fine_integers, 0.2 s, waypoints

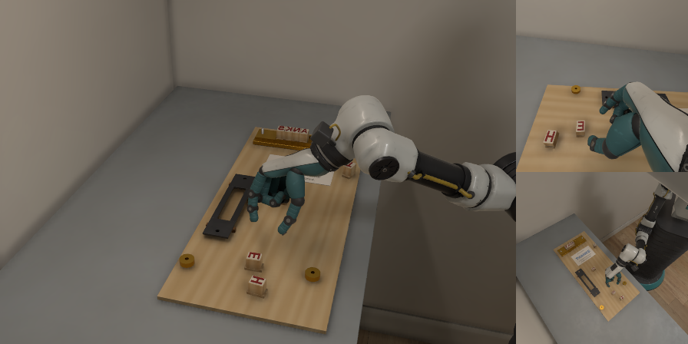R 561 -280 88, 35 29 -89, 63 -77 0, 25, tips 15 19 124, 15 75 125, 6 43 74, -10 40 66, -21 39 59. Base. Camera 785 439 654, -23 -81 -53, -96 27 1
56136,-27991,8797,-27433,-9795,-6517,2502,1518,1881,12432,1505,7460,12542,646,4307,7415,-979,3994,6583,-2108,3872,5920,0,0,0

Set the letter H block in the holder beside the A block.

58558,-23565,7418,-26376,-11683,-6256,2548,1480,1845,12435,1504,7447,12543,646,4349,7371,-985,3986,6552,-2086,3885,5886,-1,3,1
